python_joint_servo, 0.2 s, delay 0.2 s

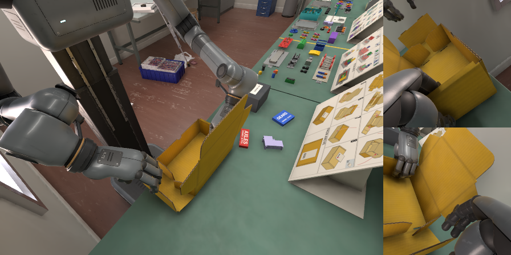R joints -19 15 -9 133 30 -74 -25, 421 -192 951, 6 5 -100, 78 62 8, 50, tips 17 13 124, 27 80 125, 6 80 124, -16 80 121. L joints 11 30 -31 96 65 -70 -64, 458 119 824, 0 -1 -100, 0 100 -1, 3, tips 15 -43 123, 25 -62 124, 6 -63 124, -14 -64 121. Torso joints 787. Base. Camera 664 -266 1347, -45 51 -73, 80 60 -6
right.servo_j([-0.330, 0.260, -0.165, 2.316, 0.520, -1.283, -0.431])
right.gripper.move(0.050)
right.move_thumb(0.017, 0.013, 0.124)
right.move_index(0.027, 0.080, 0.125)
right.move_middle(0.006, 0.080, 0.124)
right.move_ring(-0.016, 0.080, 0.121)
left.servo_j([0.191, 0.529, -0.542, 1.668, 1.127, -1.219, -1.111])
left.gripper.move(0.003)
left.move_thumb(0.015, -0.043, 0.123)
left.move_index(0.025, -0.062, 0.124)
left.move_middle(0.006, -0.063, 0.124)
left.move_ring(-0.014, -0.064, 0.121)
torso.move(0.787)
base.move(0.000, 0.000, 0.000)

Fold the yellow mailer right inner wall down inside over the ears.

right.servo_j([-0.386, 0.275, -0.073, 2.146, 0.693, -1.086, -0.647])
right.move_thumb(0.017, 0.014, 0.124)
right.move_index(0.027, 0.081, 0.125)
right.move_ring(-0.016, 0.081, 0.121)
left.servo_j([0.191, 0.529, -0.542, 1.666, 1.127, -1.218, -1.113])
left.gripper.move(0.000)
left.move_thumb(0.021, -0.072, 0.107)
left.move_index(0.024, -0.044, 0.117)
left.move_middle(0.006, -0.056, 0.122)
left.move_ring(-0.014, -0.057, 0.119)
torso.move(0.788)
